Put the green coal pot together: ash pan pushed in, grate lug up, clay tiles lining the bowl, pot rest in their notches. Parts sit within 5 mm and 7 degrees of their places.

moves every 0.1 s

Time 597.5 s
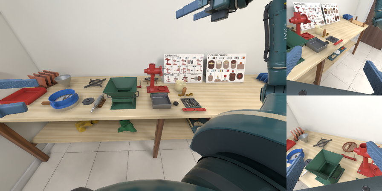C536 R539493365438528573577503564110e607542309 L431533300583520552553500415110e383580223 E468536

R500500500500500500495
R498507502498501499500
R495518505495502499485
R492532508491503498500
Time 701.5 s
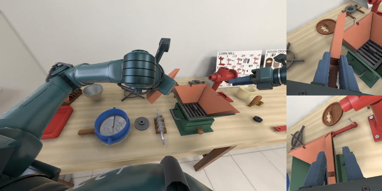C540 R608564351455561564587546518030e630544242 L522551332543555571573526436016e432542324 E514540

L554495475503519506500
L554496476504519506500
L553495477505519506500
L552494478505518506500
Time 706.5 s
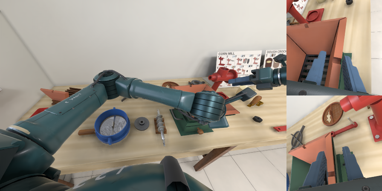C540 R608564351454561565587546518030e630544242 L574573312568560543510551414030e468546321 E514540

L479472501499495498500
L468477509499490498500
L459486516498485497500
L454494520498482496500
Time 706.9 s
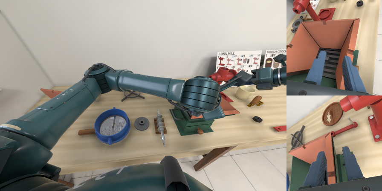C540 R608564351454561565587546518030e630544242 L562563315564558550522549415030e461542324 E514540

L452501522498481496500
L452504523498480496500
L453506522497480496500
L453506522497480496500e470505501
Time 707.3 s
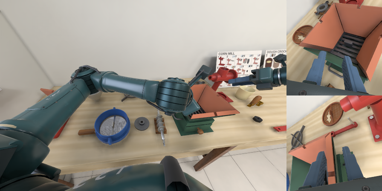C540 R608564351454561564587546518030e630544242 L542564324552556564547544423030e448545325 E514540

L453507522497480496500e469505500
L452507522498481496500e468503498
L452507521498481496500e467495497
L451507521498481496500e467490495
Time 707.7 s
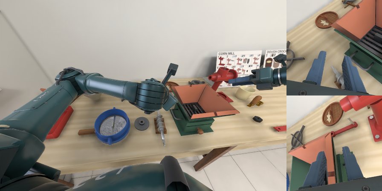C540 R608564351454561564587546518030e630544242 L523566333537556574569537438030e434546325 E514540

L450506520499480496500e464486495
L449506520499480496500e466492492
L449505520499481496500e464498490
L448505519499481496500
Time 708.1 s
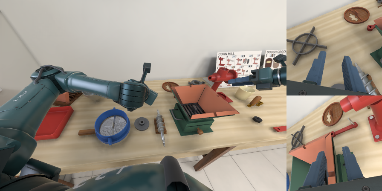C540 R608564351454561565587546518030e630544242 L502569342518556581586531459030e419542321 E514540

L447506519499481496500
L447502519499480496500
L446504517499480496500
L446504517500481496500e469499480
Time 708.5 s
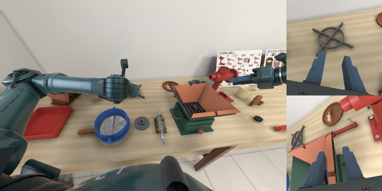C540 R608563351454561565587546518030e630544242 L479569350499556583596525484030e405543315 E514540

L445503517500481497500
L445502516500481497500
L445502515500480496500
L445501515501480496500
